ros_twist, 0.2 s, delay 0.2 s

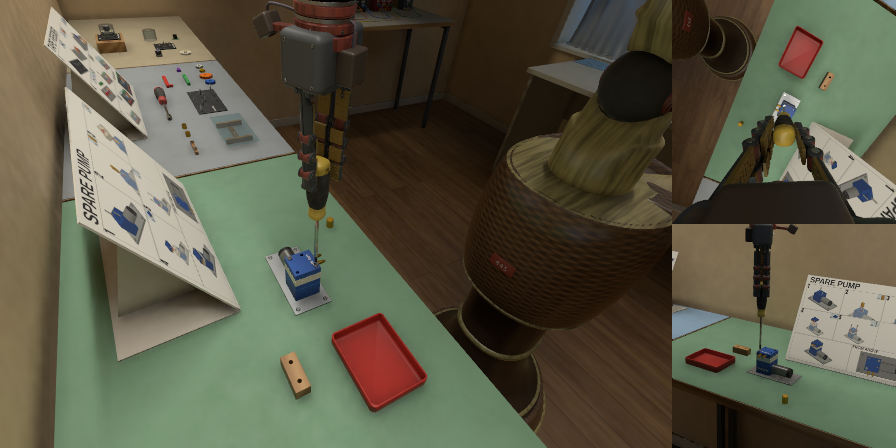R 620 -116 267, 0 -1 -100, 90 44 -1, 31. Camera 835 240 533, -44 -62 -66, -85 53 6

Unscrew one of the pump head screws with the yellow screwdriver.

twist: {linear: {x: -0.002, y: 0.000, z: 0.001}, angular: {x: 0.00, y: 0.01, z: -2.23}}
gripper: {position: 0.000}
